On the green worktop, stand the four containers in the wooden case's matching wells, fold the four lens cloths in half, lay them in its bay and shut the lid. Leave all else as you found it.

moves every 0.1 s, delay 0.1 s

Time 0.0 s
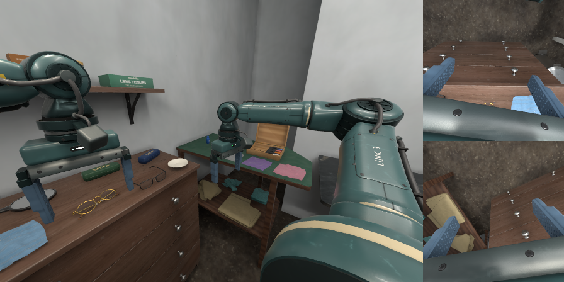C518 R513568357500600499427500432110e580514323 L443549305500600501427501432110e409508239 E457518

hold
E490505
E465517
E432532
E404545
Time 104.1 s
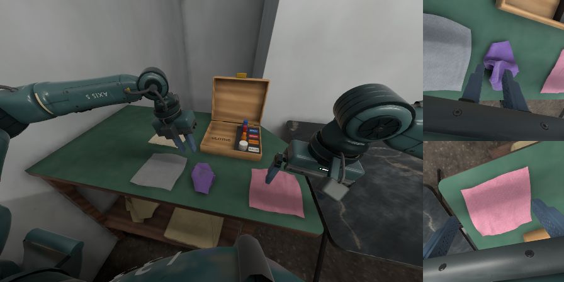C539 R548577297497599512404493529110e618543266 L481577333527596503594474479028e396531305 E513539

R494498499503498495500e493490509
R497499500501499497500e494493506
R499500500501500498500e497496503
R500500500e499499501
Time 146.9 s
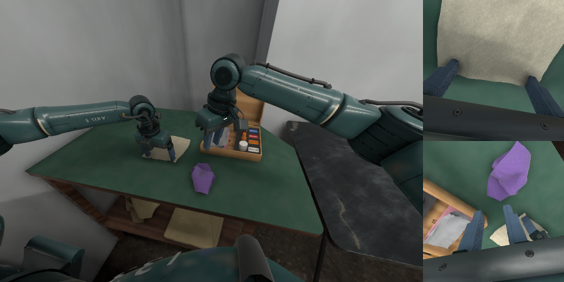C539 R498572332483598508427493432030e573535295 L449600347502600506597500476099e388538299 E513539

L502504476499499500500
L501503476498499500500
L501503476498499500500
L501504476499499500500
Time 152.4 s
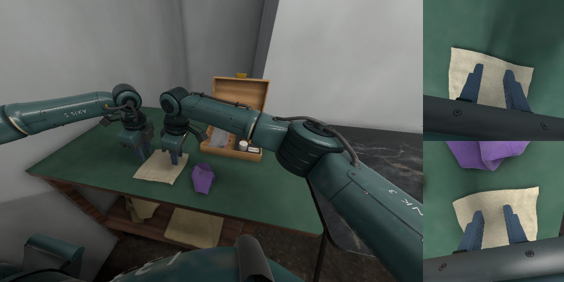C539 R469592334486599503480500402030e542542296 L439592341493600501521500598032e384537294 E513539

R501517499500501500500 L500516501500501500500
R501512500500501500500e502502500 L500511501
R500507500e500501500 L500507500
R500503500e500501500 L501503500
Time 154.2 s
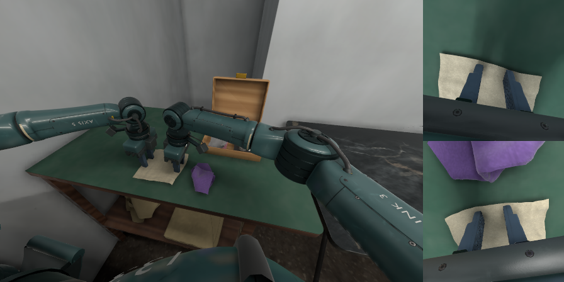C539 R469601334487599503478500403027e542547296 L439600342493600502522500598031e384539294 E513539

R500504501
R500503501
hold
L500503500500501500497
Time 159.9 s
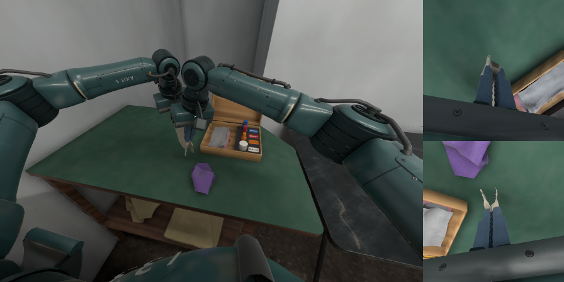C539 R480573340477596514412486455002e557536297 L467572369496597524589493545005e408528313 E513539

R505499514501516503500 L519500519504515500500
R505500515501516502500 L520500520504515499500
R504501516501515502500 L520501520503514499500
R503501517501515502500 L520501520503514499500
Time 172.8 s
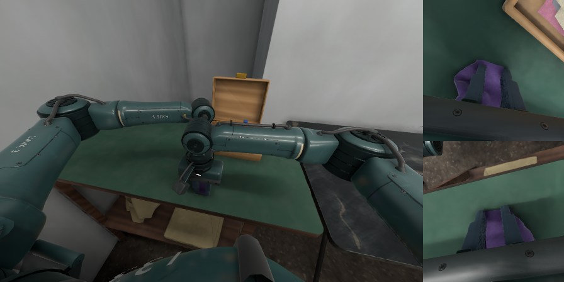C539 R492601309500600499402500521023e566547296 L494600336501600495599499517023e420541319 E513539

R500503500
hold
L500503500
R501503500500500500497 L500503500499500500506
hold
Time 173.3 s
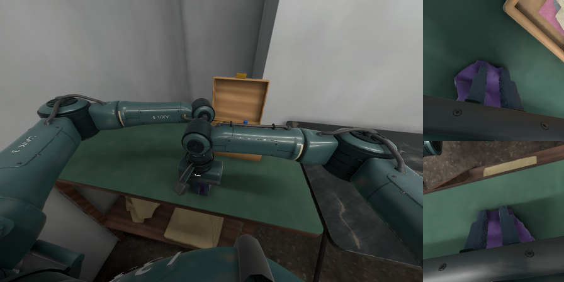C539 R492601309500600500402500521018e566547297 L494600336501600495599500517019e420541319 E513539

R501503500499500500497 L501503500500501500490
L501503500500501500492
R500503500500500500497 L500503500499500500505
hold
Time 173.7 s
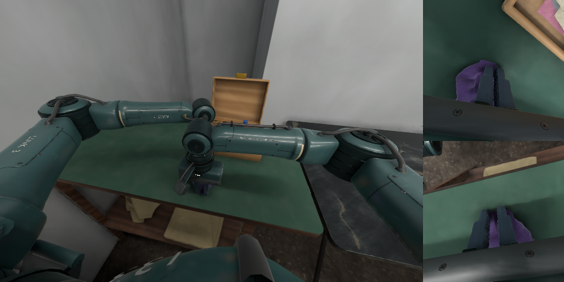C539 R492601309500600499402500521013e566547296 L494600336501600495599500516005e421541319 E513539

L499503500
L499503500500500500500
R500502500499500500497 L499503500500500500497
R500502500499500500508
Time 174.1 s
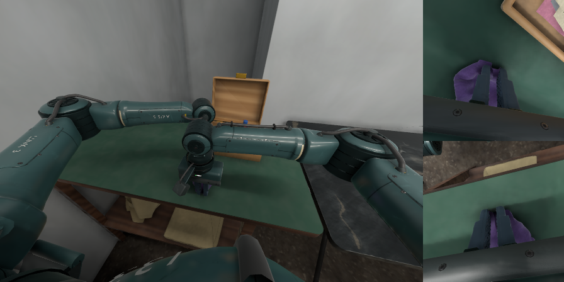C539 R492601309500600500402500521007e566547296 L494600336501600495599500517012e421541319 E513539

hold
R499503500
R500503500500500500497 L500503500500500500497
hold
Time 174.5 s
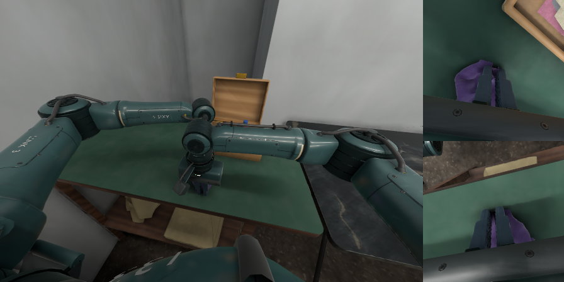C539 R492601309500600499402500522009e566547296 L494600336501600495599500517004e421541319 E513539

L500504500499500500506
R500502500500500500506
L499503500
R500503500
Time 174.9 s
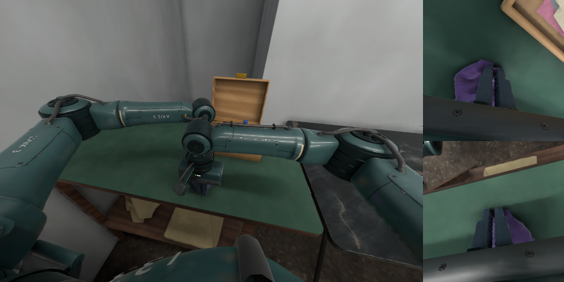C539 R492601309500600500402500522006e566547296 L494600336501600495599500517006e421541319 E513539

R500503500499500500497 L499503500500500500497
hold
hold
R500503500500499500505 L499503500500500500505
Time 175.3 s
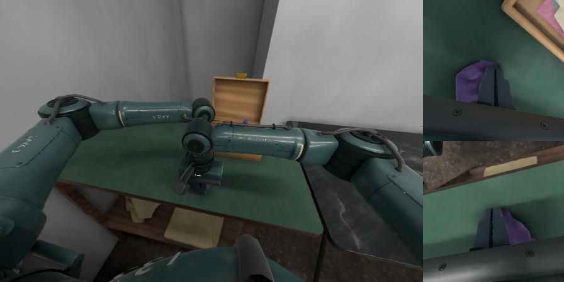C539 R492601309500600499402500522002e566547297 L494600336502600495599499517002e421541319 E513539

R500503500500499500497 L499503500500500500497
hold
L499504500
hold
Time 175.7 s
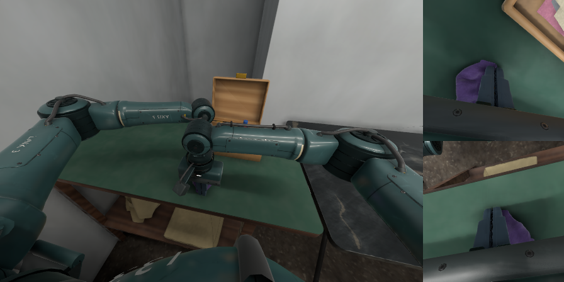C539 R492601309500600500402500521002e566547297 L494600336502600495599499517002e420541319 E513539

hold
R500502500499500500504 L499503500499500501504
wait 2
R500502500500500500500 L499503500500500500500
hold
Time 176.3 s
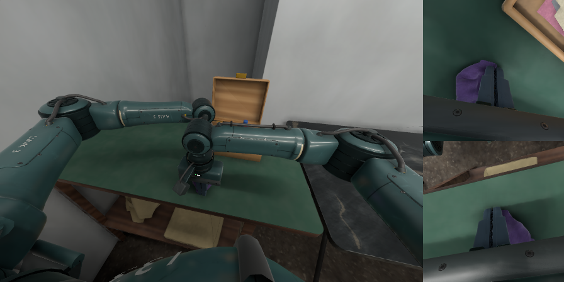C539 R492601309500600499402500521001e566547296 L494600336501600495599500517002e421541319 E513539

hold
hold
R499498501 L500499500500501500500
R498493500500500500500 L500494501500503500500
R497485500501500500500 L500486502500506500500
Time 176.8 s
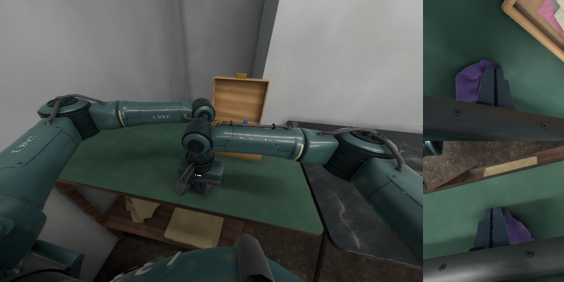C539 R492601308500600499402500521002e566547296 L494600336501600495599500516002e421541319 E513539

R497480500 L501480502501507501500
R496478500501500500500 L501478502501507501500
R495478501 L499478503501507500500
R493479501501501500500 L497479504501506500500
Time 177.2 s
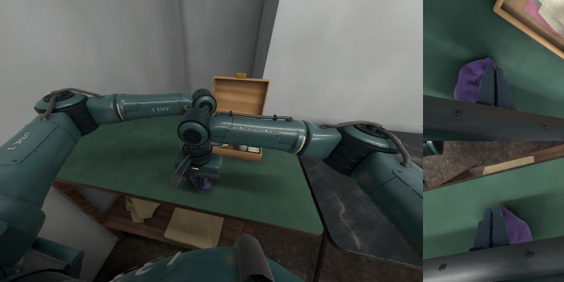C539 R490593309500600501402500521002e565543297 L494592337500600496600500507002e421537319 E513539

R492479502502500500500 L495480504501505500500
R491479502 L494479504501505500500
R490480502501500499500 L494479504501505500500
R491481502 L494481504500505500500
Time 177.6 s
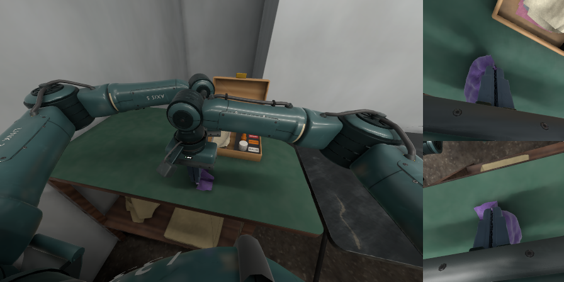C539 R487584309500600503402499521002e561538297 L492583339500600498600500498002e420533318 E513539

R490480502501500500500 L493480505500505500500
R490480501e489486499 L493480505501505500500
R490480501501500500500e491478497 L493480504501504500500
R491483502e493476496 L494483503501504500500
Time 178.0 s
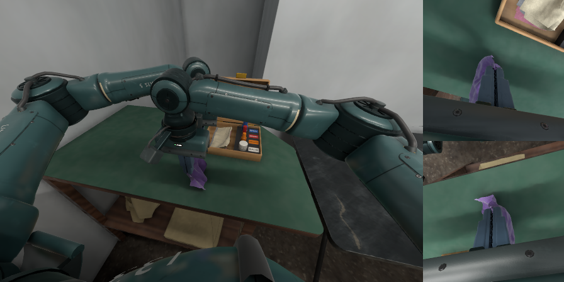C539 R483575310501600504402500521002e556533297 L489575340500600498600500491002e419530317 E513539

R493486502501500500500 L495486503501503500500
R496490501 L497490502501502500500
R497494500 L498495501500502500500
L499497501
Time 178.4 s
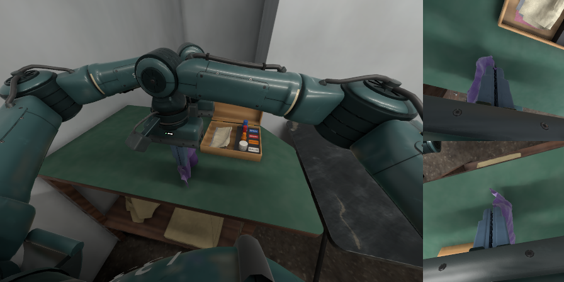C539 R480569311501600505402500521002e553525296 L487568342500600500599500486002e417527317 E513539

L500499501
hold
hold
hold
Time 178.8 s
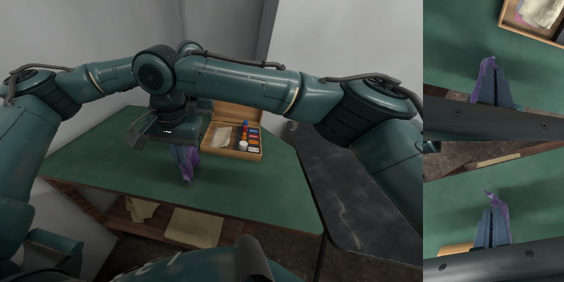C539 R479568311501600505402500521002e552525295 L487567342500600500599500485002e417527316 E513539

hold
hold
hold
hold
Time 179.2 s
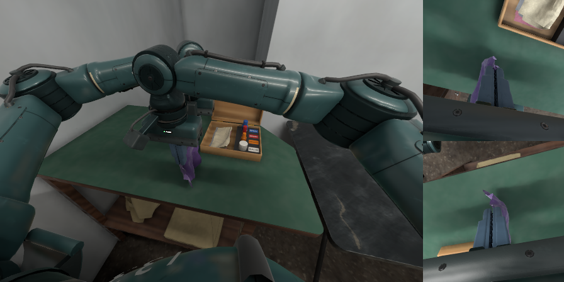C539 R479568311501600505402500521002e552525295 L487567342500600500599500485002e417527317 E513539

hold
hold
hold
hold
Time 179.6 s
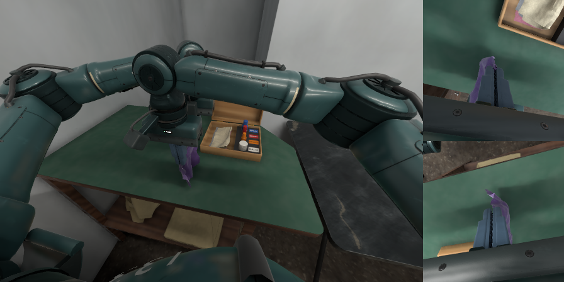C539 R479568311501600505402500521002e552525295 L487567342500600500599500485002e417527317 E513539

hold
hold
hold
hold
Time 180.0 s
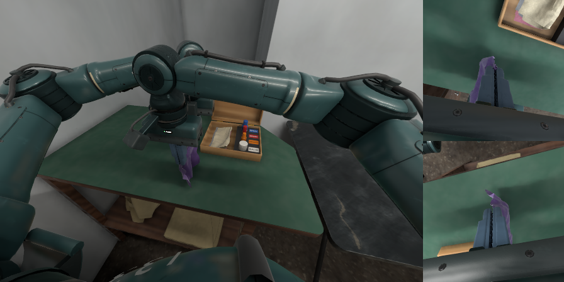C539 R479568311501600505402500521002e552525295 L487567342500600500599500485002e417527317 E513539

hold
hold
hold
hold
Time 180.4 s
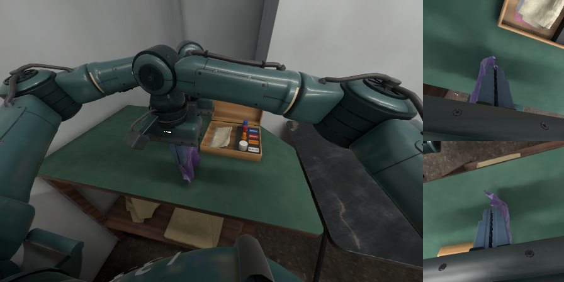C539 R479568311501600505402500521002e552525295 L487567342500600500599500485002e417527317 E513539

hold
hold
hold
hold
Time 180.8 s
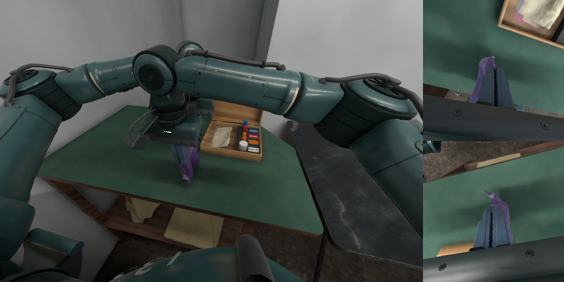C539 R479568311501600505402500521002e552525295 L487567342500600500599500485002e417527317 E513539

R502503499 L503503500502501500500
R506506498 L507506500503502500500
R510510498 L511510499504502499500
R513513497 L514512499504502499500
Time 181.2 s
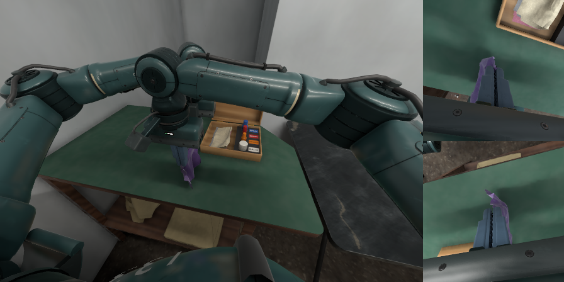C539 R481570310501600505402500521002e554526296 L488569342500600502599500484002e418527317 E513539

R515514496 L515514498
R516514496 L516514498
R515514497 L516514497
R515514497 L515514497
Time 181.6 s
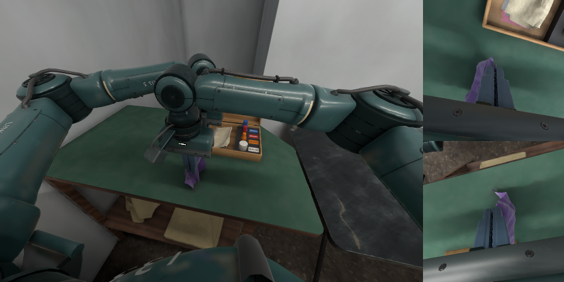C539 R487575309501600505402500521002e560529296 L495574341501600505598500482002e422529318 E513539

R516514496 L515514497
R516514496 L516514497
R515514497 L516514497
R515514497 L515514497
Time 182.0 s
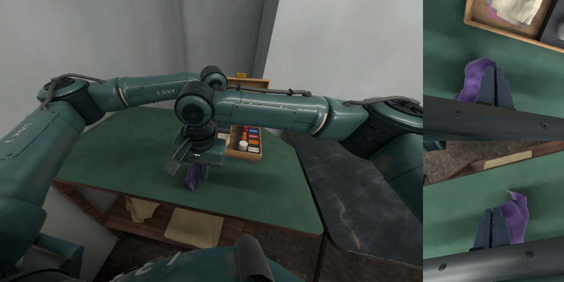C539 R493581307501600505402500521002e568533296 L501580339501600505598500482002e428532320 E513539

R516514496 L515513497
R515514496e515505497 L515513497
R516514496e517503496 L516514497
R516513497e516506496 L516514497
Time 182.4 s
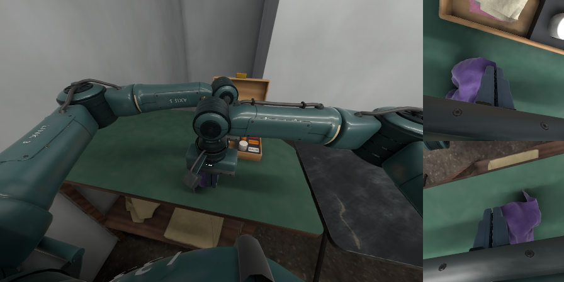C539 R500588306501600505402500521002e574536295 L508586338501600505598500482002e434535322 E513539

R516512496e515508496 L516513496
R517512496e516507495 L516512496
R518513496e517505494 L517512497
R517512496 L517512497
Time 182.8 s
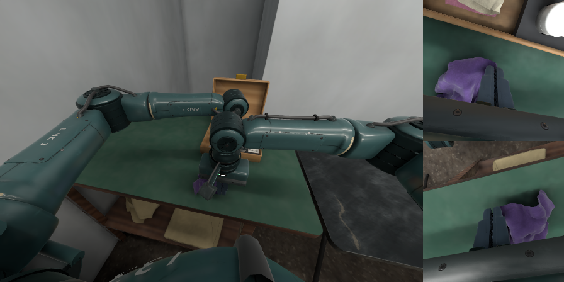C539 R507594304501600505402500521002e582539293 L515593337501600505598500482002e440538322 E513539

R517510496 L518510497
R517509496 L517510496
R515507497 L515508497
R512506497 L514506497
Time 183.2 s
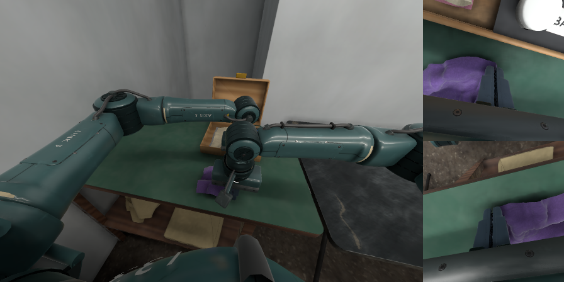C539 R515598303501600505402500521002e589541290 L522597335500600505598500482002e447540322 E513539

R509504498 L510503498
R506502499 L506502499
hold
hold
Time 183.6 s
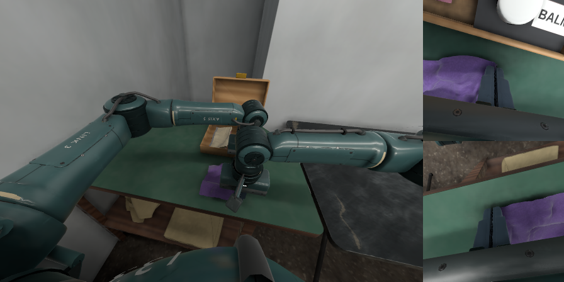C539 R519600302501600505402500521002e593542288 L527598334501600505598500482002e452541322 E513539

hold
R500501500 L500501500
R500503500 L500503500
R500504500 L500504500
R500503500 L500503501
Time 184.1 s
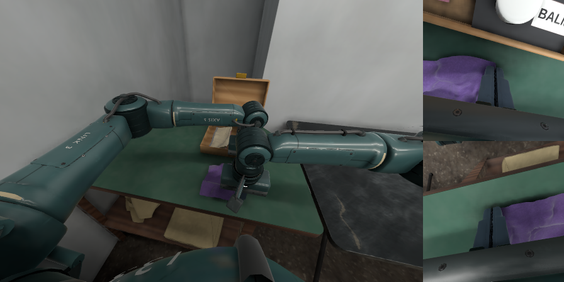C539 R519600302501600505402500521002e593542288 L527599334501600505598500482002e452541322 E513539

L500502501
R500501499
R501501499500500500510 L501502500500500500510
R502501499500500500507 L502502500500500500507
R503501499500500500511 L503501500500500500511
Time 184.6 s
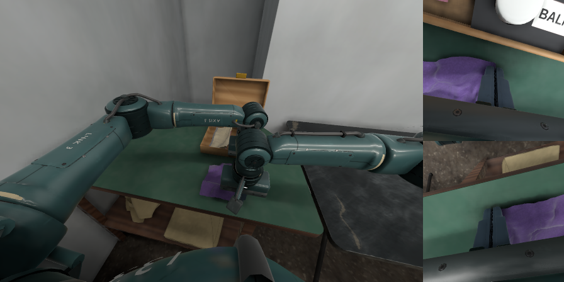C539 R519601302501600505402500521003e593543288 L527600334501600505598500482004e452541322 E513539

R504500500 L503500499
R505500500500500500509 L505500499500500500513
R505501499 L505501499
R504501499500500500507 L505501499500500500520
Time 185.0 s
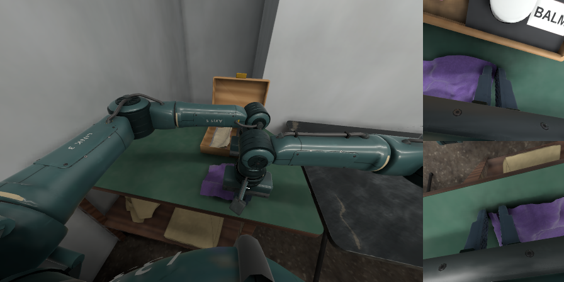C539 R521601302501600505402500521021e595543287 L529600334501600505598500482008e454541322 E513539

R504500499 L504501499
R503500500 L503501500
L501501500
hold
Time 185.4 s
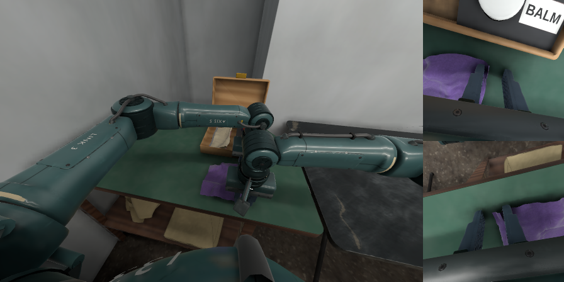C539 R522601301501600505402500521028e596543286 L530600333500600505598500482028e455541322 E513539

hold
R500496500 L500497500
R500491500 L500492500500500499503
R499485500 L499485501501500499500
R497481500 L497480501
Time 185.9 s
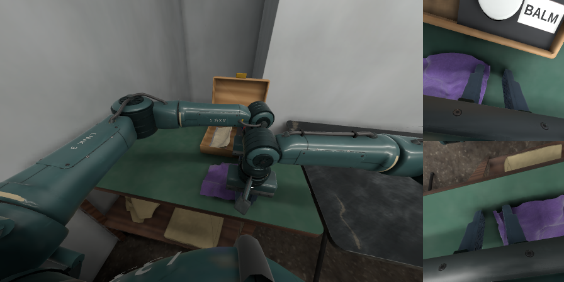C539 R522599301501600505402500521028e596542286 L530598333501600505598500482031e455541322 E513539

R493481501501500500500 L494481501501500500500
R490483502502500499500 L490483502502501500500
R486486502503500499500 L486486503502501500500
R483488503504500499500 L483487504503501499500
